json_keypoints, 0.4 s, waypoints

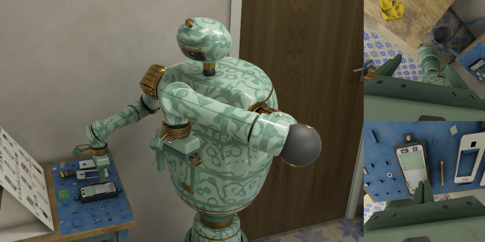R 212 -418 60, 0 0 -100, -38 -93 0, 2. L 367 184 436, 0 0 -100, 0 -100 0, 110. Base. Camera 1017 880 1074, -62 -64 -45, -72 69 -1
{"right": {"points": [211.7, -418.5, 180.0, 215.9, -407.8, 60.0, 207.5, -428.5, 60.0]}, "left": {"points": [367.8, 184.2, 556.0, 367.3, 118.8, 436.2, 367.2, 248.8, 435.8]}, "base": [0.0, 0.0, 0.000]}

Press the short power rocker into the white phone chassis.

{"right": {"points": [204.9, -424.5, 173.1, 209.1, -415.2, 53.1, 200.5, -433.2, 53.1]}, "left": {"points": [368.3, 184.2, 555.9, 367.8, 118.9, 436.1, 367.7, 248.9, 435.7]}, "base": [0.1, 0.0, 0.000]}
